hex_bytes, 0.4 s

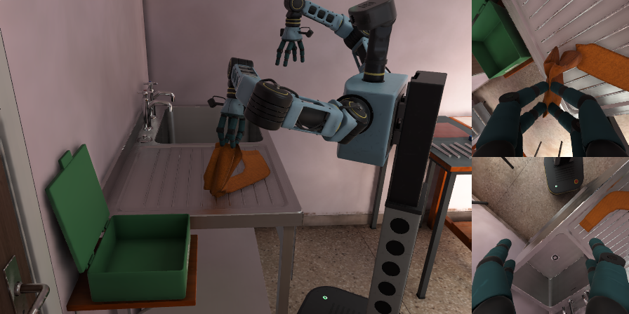R 225 274 1623, -1 100 0, -64 -1 -77, 112, tips 19 -66 131, 19 66 131, -19 66 131, -19 -66 131. L -15 435 1110, -14 94 -30, 41 33 85, 0, tips 18 6 131, 19 -10 131, -19 -14 130, -19 2 130. Base. Camera 683, 0 40 92, 100 -1 0

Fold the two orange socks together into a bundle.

8007FB800800800800000800800800800800800800800800800800800807B479728D48047FCFFF800800800800800800800800800800800800800800800
